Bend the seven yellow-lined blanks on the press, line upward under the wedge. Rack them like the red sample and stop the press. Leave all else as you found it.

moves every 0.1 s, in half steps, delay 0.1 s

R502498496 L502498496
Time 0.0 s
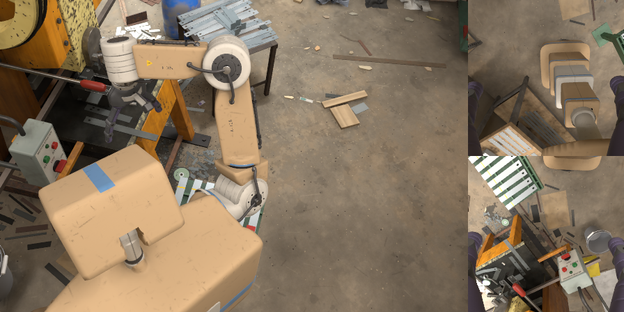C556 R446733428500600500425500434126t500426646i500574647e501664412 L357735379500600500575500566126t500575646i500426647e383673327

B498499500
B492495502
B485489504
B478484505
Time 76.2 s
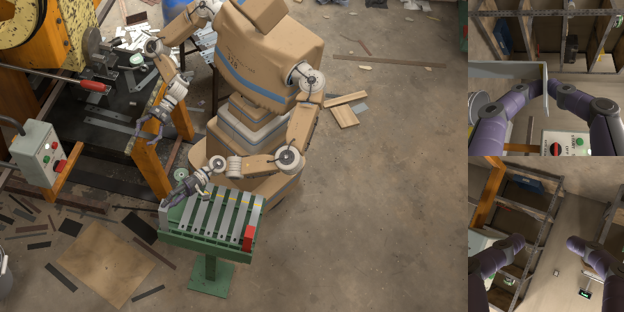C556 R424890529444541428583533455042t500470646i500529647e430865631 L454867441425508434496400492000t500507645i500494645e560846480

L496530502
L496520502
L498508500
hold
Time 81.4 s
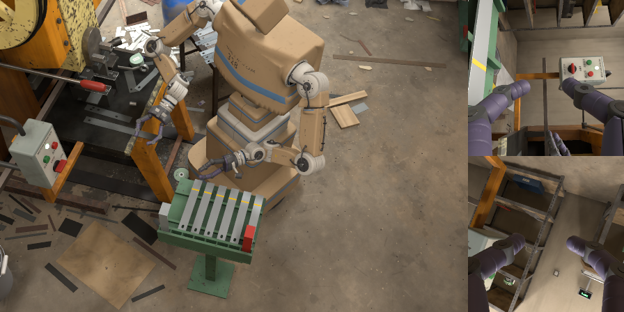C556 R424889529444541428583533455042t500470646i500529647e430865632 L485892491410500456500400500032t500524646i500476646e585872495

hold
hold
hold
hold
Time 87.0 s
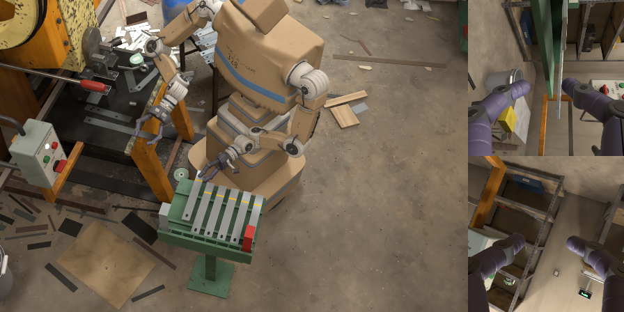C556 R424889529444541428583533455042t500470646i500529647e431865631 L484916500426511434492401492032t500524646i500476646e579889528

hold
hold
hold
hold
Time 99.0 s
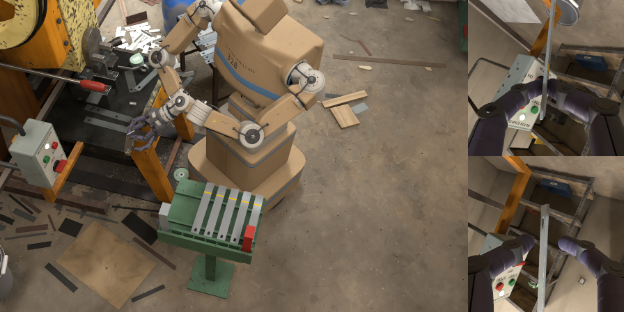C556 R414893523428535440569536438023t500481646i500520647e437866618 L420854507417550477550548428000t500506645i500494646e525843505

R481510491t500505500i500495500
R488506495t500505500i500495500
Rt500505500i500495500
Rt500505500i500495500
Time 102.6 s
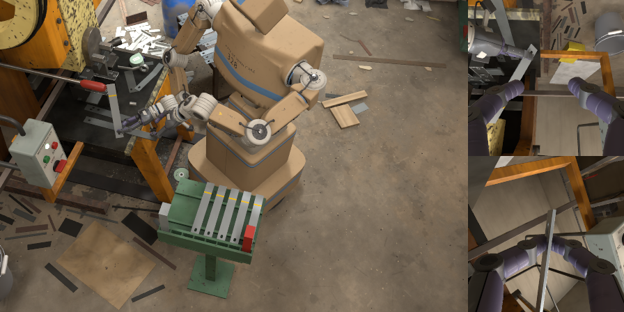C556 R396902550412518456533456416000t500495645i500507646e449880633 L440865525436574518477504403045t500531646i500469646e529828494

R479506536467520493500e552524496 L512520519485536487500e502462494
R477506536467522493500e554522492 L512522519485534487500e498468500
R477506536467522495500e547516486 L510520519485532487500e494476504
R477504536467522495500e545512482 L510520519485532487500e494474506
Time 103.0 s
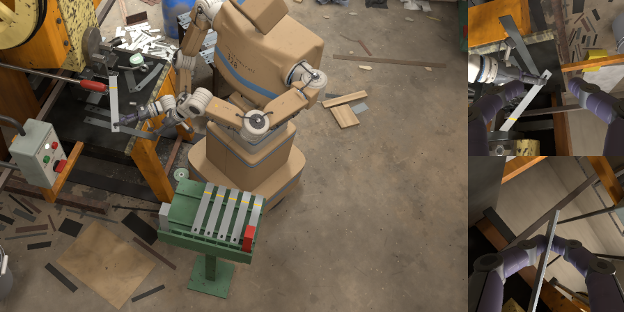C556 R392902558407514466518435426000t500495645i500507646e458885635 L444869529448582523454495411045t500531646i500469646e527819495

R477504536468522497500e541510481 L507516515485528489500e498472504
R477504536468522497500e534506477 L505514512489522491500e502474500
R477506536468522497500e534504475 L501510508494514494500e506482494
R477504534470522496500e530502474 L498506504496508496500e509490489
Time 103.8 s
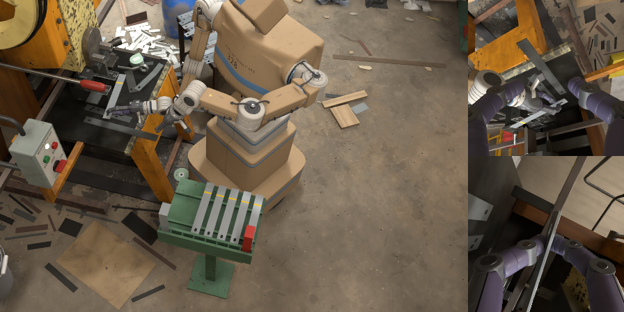C556 R383903574401509491495408462000t500494645i500507646e469887629 L447872532459588524436491424045t500531646i500469646e523811501

R489504515488510499500
R493502509492506499500
R494502502
hold
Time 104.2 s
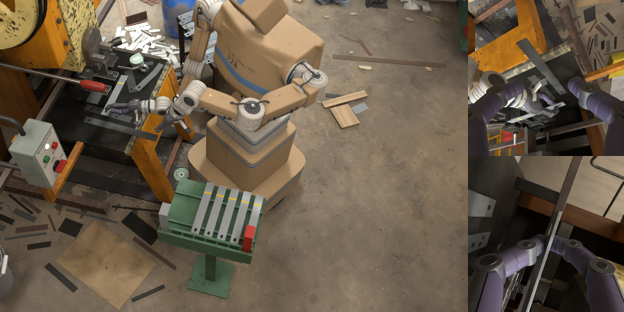C556 R381903577400509497492405471000t500494645i500507646e470887627 L447872532459588524436491424045t500531646i500469646e522811501

hold
hold
hold
hold
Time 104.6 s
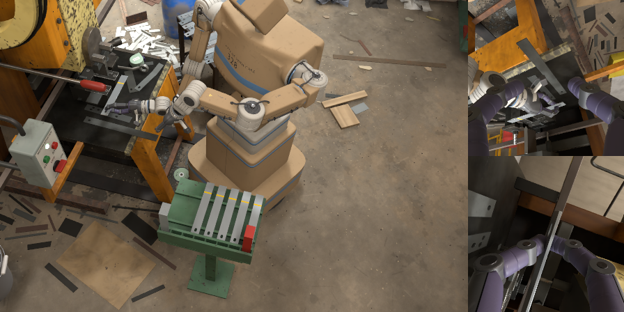C556 R381903577400509497492405471000t500494645i500507646e470887627 L447872532459588524436491424045t500531646i500469646e522811501

R500504500
hold
hold
hold
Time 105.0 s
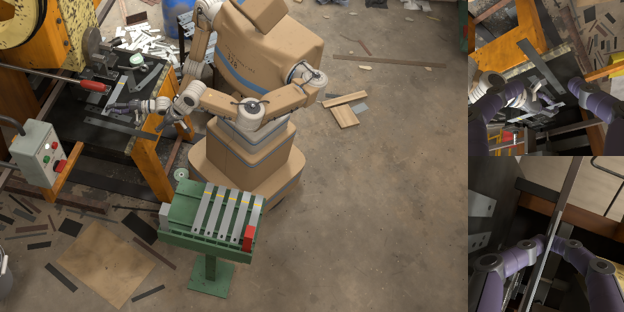C556 R381903577400509497492405471000t500494645i500507646e470887627 L447872532459588524436491424045t500531646i500469646e523811501

hold
hold
hold
R496504500
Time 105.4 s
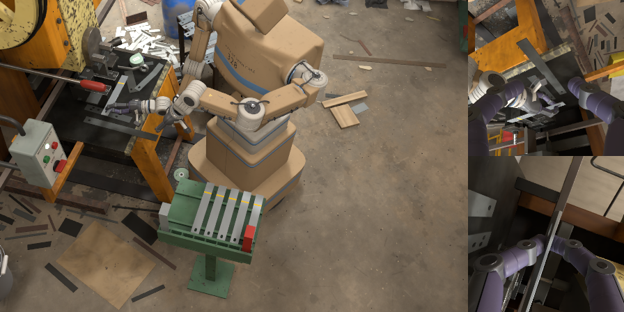C556 R381903577400509497492405471000t500494645i500507646e470887627 L447872532459588524436491424045t500531646i500469646e523811501

R488506503
R476508506500500504500
R457512513500498506500
R441514519501498508500
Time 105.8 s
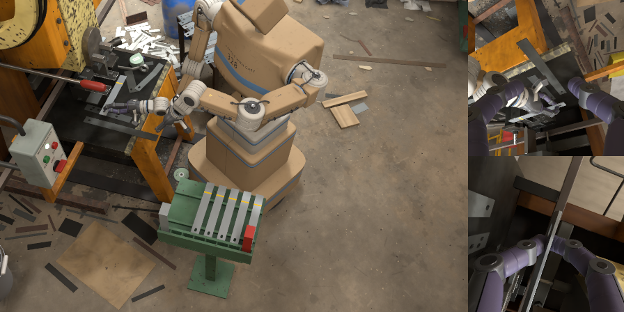C556 R378904578400507497494405471000t500494645i500507646e469887627 L447872532459588524436491424045t500531646i500469646e522811501

R433518521501498508500
R435518519499498508500
R445520518498496506500
R457518515
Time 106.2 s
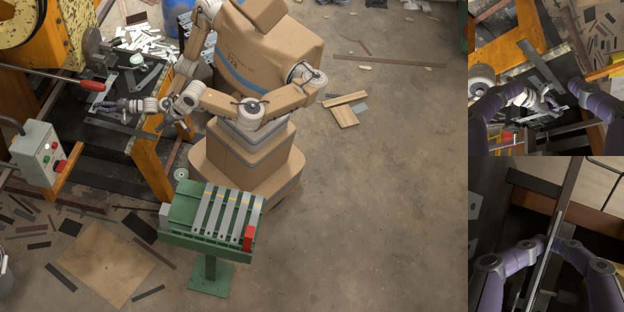C556 R365907582400500495501404472000t500494645i500507646e462885626 L447872532459588524436491424045t500531646i500469646e523811501

R469516515498496500500
R479514514498496500500
R489510511498496500500
R494506506
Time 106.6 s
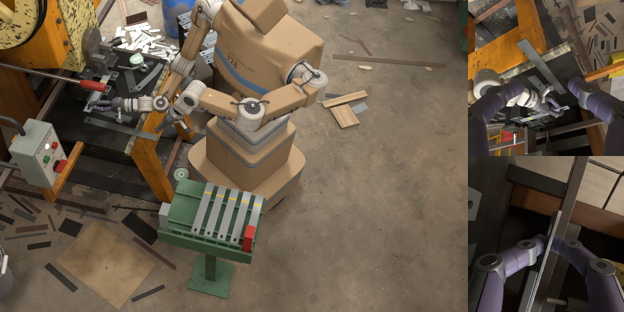C556 R360909585400499493503404473000t500494645i500507646e458884626 L447872532459588524436491424045t500531646i500469646e523811501

hold
hold
R496504500
hold
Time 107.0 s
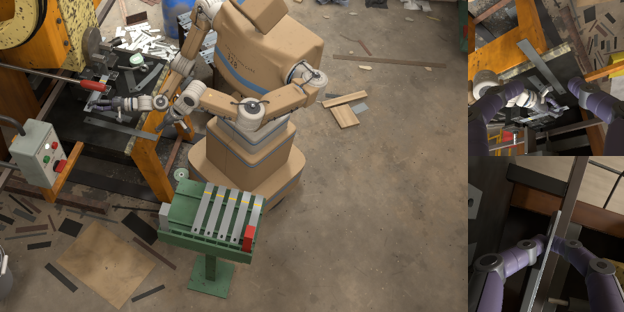C556 R360909586400499492503403474000t500494645i500507646e458884628 L447872532459588524436491424045t500531646i500469646e523811501

hold
Rt500524485i500463474
Rt500511495i500481491
Rt500499500i500500501
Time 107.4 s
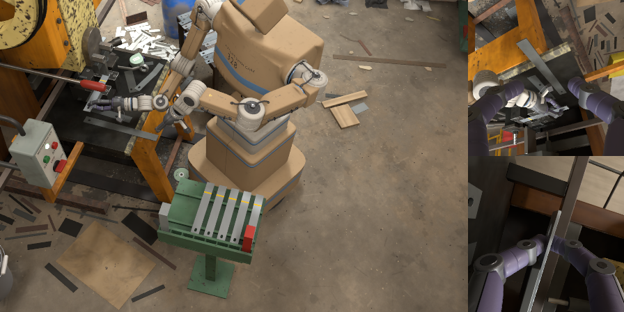C556 R360909586400499492503403474000t500494645i500507646e458884628 L447872532459588524436491424045t500531646i500469646e523811501

Rt500498500i500502500
Rt500497499i500504499
Rt500493499i500508499
Rt500492500i500507500
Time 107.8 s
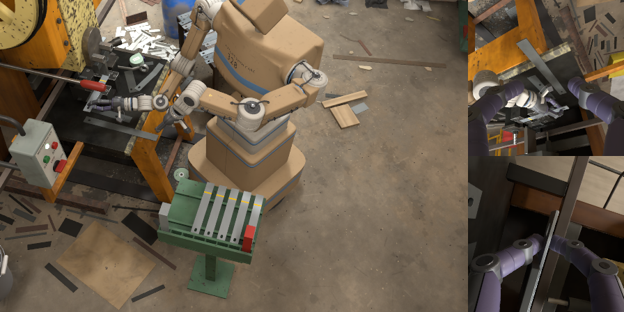C556 R360909586400499492503404474004t500490646i500510646e458884628 L447872532459588524436491424045t500531646i500469646e523811501

hold
Rt500498501i500502501
R500506498
R504506496
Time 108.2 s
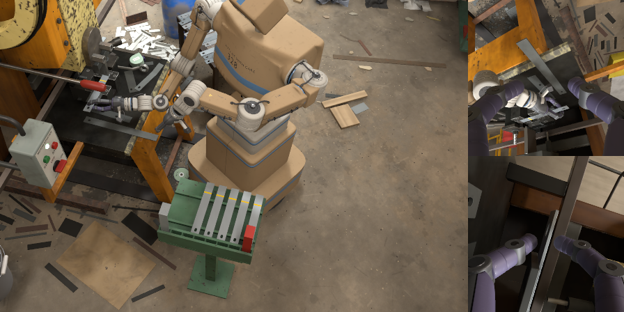C556 R360909586400499492503404474017t500483646i500516646e458884628 L447872532459588524436491424045t500531646i500469646e523811501

R517502493
R533498487
R547486482504498504500
R554470478508496505500
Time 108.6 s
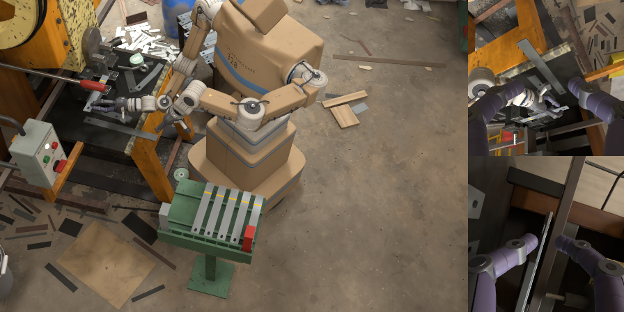C556 R365908584400499492503404473016t500483646i500516647e461885629 L447872532459588524436491424045t500531646i500469646e523811501

R554452476511494509500
R552434474515492513500
R544416474517490515500
R536402475521488516500
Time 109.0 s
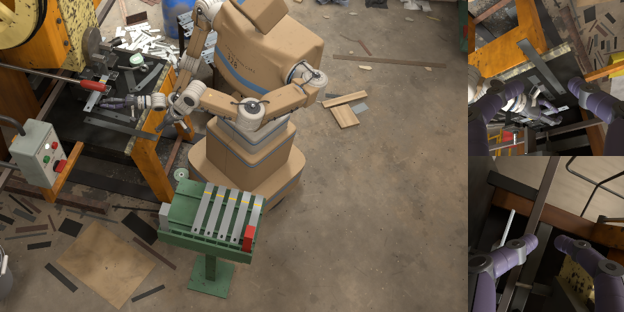C556 R376898579401495487509406466016t500483646i500516647e465888635 L447872532459588524436491424045t500531646i500469646e523811501

R528398476524488520500
R524396476524488520500
R524396476522486520500e491498513
R524394478522486520500
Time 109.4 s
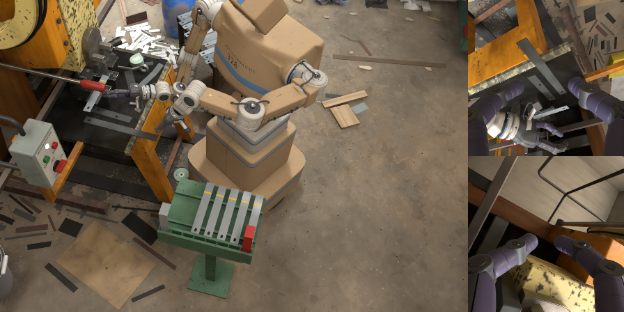C556 R384873573404485476525416452016t500483646i500516647e462887642 L447872532459588524436491424045t500531646i500469646e522811501

R524392478522488520500
R524396476524488520500
R522396474524486520500
R518398472524486520500
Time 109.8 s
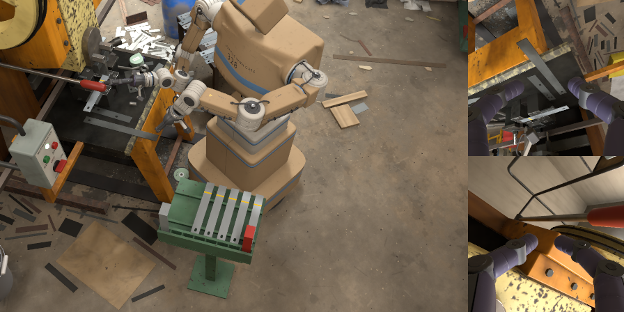C556 R389852569409478465539428443016t500483646i500516647e458886644 L447872532459588524436491424045t500531646i500469646e523811501

R511404467524486522500
R503410460526486522500e449472468
R488424451526486522500
R475442444526486520500
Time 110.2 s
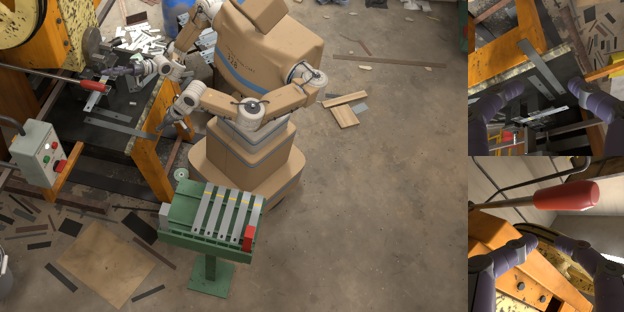C556 R393828560418472450557449435016t500483646i500516647e448881641 L447872532459588524436491424045t500531646i500469646e523811501

R469458444524486518500
R468474450519488515500
R471488462515490511500
R476498476508494505500
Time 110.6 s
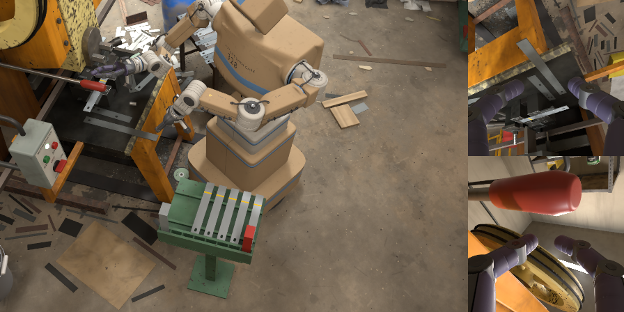C556 R388820549425471440567466434016t500483646i500516647e436872639 L447872532459588524436491424045t500531646i500469646e523811501

R483502487504496502500
hold
hold
hold
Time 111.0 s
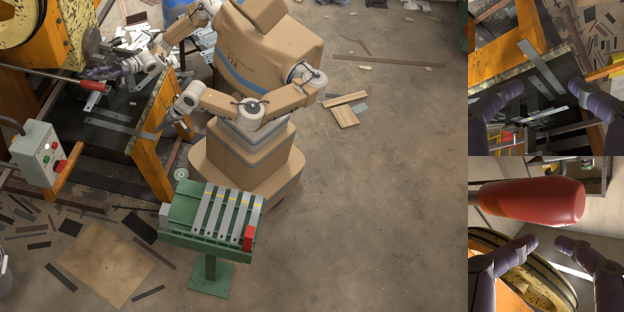C556 R386819546428471437569470434016t500483646i500516647e433869640 L447872532459588524436491424045t500531646i500469646e523811501

hold
hold
R494504502
hold
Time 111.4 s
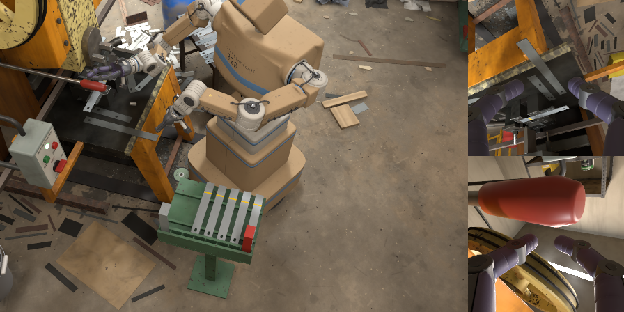C556 R386819546428471437569470434016t500483646i500516647e432869640 L447872532459588524436491424045t500531646i500469646e523811501

R494504500
hold
hold
hold
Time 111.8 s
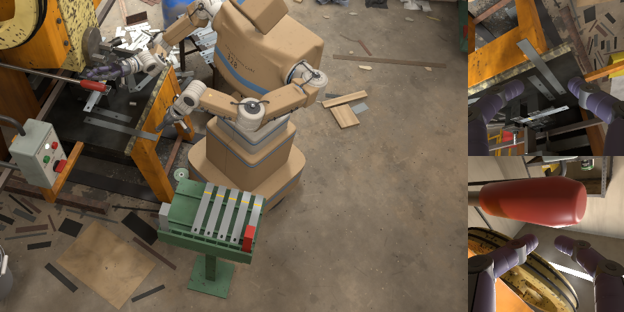C556 R386819546428471437569470434016t500483646i500516647e432869640 L447872532459588524436491424045t500531646i500469646e523811501

hold
Rt500499500i500501500
R494510500t500490500i500510500
R494518502
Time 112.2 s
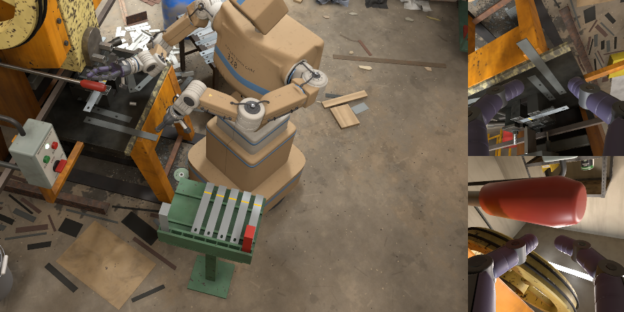C556 R386819546428471437569470434018t500483646i500517647e432869640 L447872532459588524436491424045t500531646i500469646e523811501

R494532502
R492544501
R492558501
R492564501
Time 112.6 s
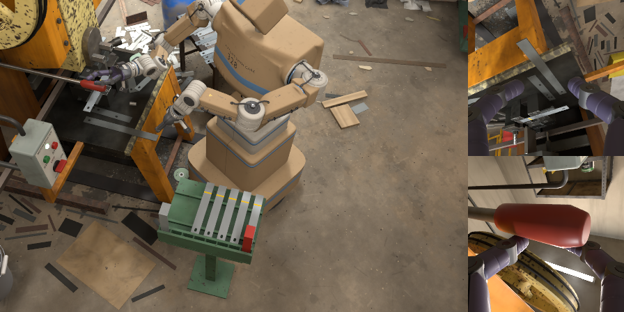C556 R385826546428471437570470435035t500474646i500526647e434870642 L447872532459588524436491424045t500531646i500469646e523811501

R492568501 L494504500
R492560501
R494546498t500497500
R496532498
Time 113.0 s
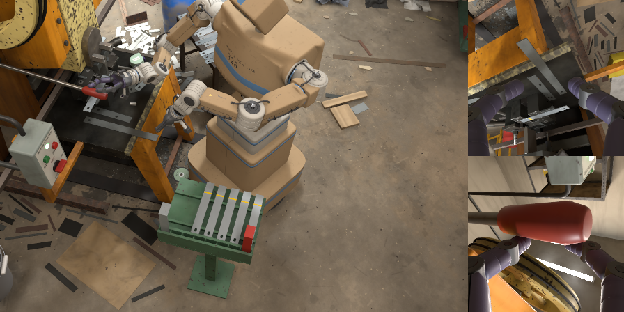C556 R384836547428470437570471435034t500476646i500526647e437873645 L447872532459588524436491424045t500531646i500469646e522811501

R496514498502500498500t500496501e501500490
R498498498t500496501
R498472498t500496501
R500452500500500496500t500496501
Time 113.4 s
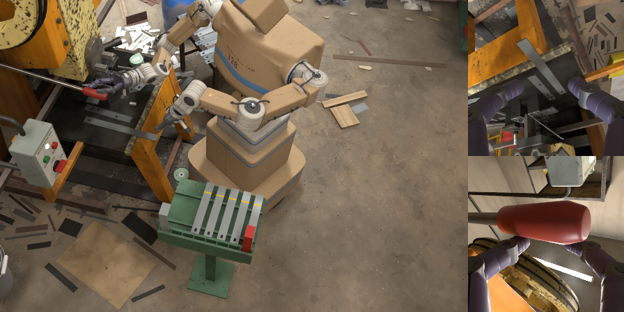C556 R385835547428470437570471434035t500475646i500526647e437873645 L447872532459588524436491424045t500531646i500469646e522811501

R509444511496502494500t500496501
R522448526491506491500t500496501
R534472543485510485500
R537500557480512481500t500501500
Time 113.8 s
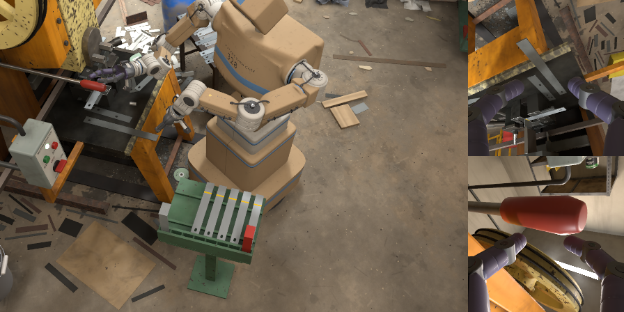C556 R389824550425471440566466434039t500471647i500526647e436872642 L447872532459588524436491424045t500531646i500469646e522811501

R527538562476516478500t500502499
R513566557474518476500
R498592548474520476500e573540486
R485602537474520478500t500501500
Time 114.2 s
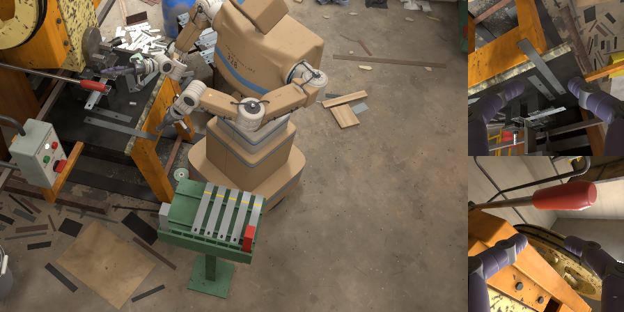C556 R394830561417474451554448435037t500473646i500526647e449881640 L447872532459588524436491424045t500531646i500469646e522811501

R474610530474518478500
R472614526476518478500
R472612524478518478500e563522479
R470610524476516478500e560518475
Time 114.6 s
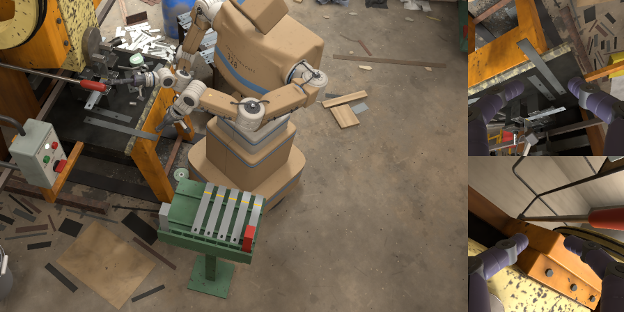C556 R389855569407482469534427441036t500473646i500526647e459886641 L447872532459588524436491424045t500531646i500469646e522811501

R470612524476516478500e548512474
R470610522478516478500
R470614524478516478500
R470610524476516478500
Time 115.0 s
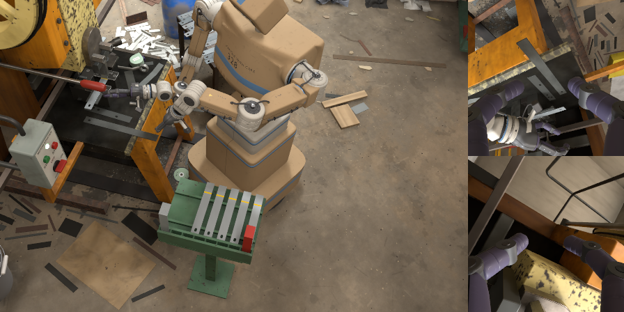C556 R383878575402492483516414451036t500474646i500526647e468888638 L447872532459588524436491424045t500531646i500469646e522811501

R466606523478516478500
R460604523480514480500
R456588524485510483500e488494473
R453572520487508487500e480492480
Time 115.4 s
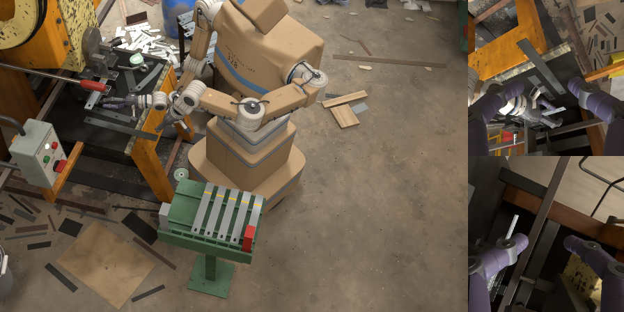C556 R376900580400504493499406465036t500474646i500526647e471888632 L447872532459588524436491424045t500531646i500469646e522811501

R461546515493506491500
R475526508498502494500
R484512505
hold
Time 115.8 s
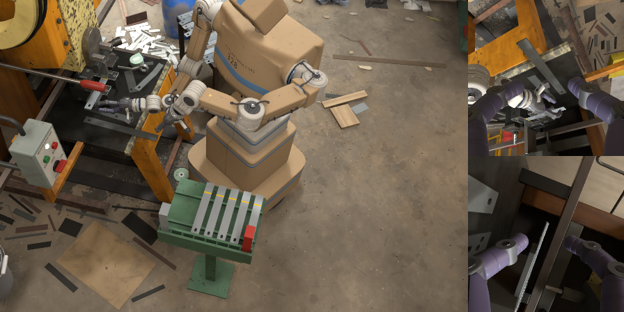C556 R370908583400508496493405469036t500474646i500526647e467887629 L447872532459588524436491424045t500531646i500469646e522811501

hold
hold
hold
hold
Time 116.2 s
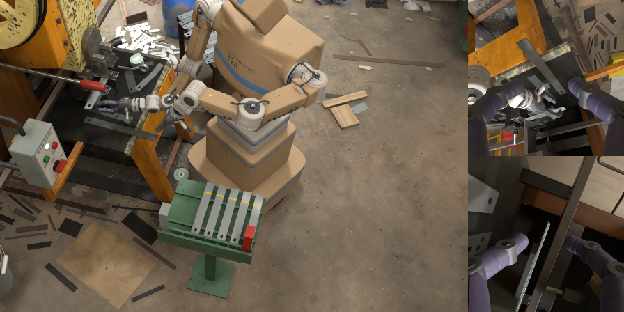C556 R369908583400509496493405469036t500474646i500526647e466887629 L447872532459588524436491424045t500531646i500469646e522811501

R500504498
hold
hold
hold
